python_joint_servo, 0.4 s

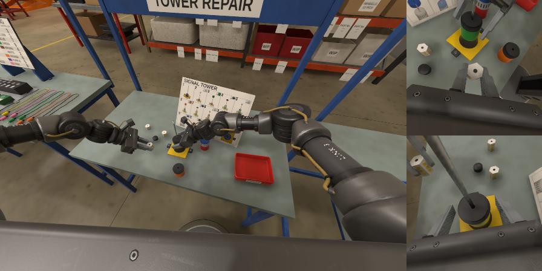R joints 76 4 -108 77 -18 -4 80, 553 162 83, 17 74 -65, 98 -22 1, 80. L joints 82 65 -108 109 -30 11 60, 487 281 116, 20 -65 -73, -95 -30 1, 25. Torso joints 775. Base. Camera 126 4 665, 62 3 -78, 5 -100 0
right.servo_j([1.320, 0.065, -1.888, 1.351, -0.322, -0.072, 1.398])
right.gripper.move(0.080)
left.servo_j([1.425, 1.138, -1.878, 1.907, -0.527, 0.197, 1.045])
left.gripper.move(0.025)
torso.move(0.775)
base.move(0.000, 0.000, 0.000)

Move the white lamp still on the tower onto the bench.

right.servo_j([1.317, 0.065, -1.890, 1.349, -0.319, -0.072, 1.395])
left.servo_j([1.260, 1.071, -1.934, 1.760, -0.365, 0.203, 0.928])
left.gripper.move(0.001)
torso.move(0.777)
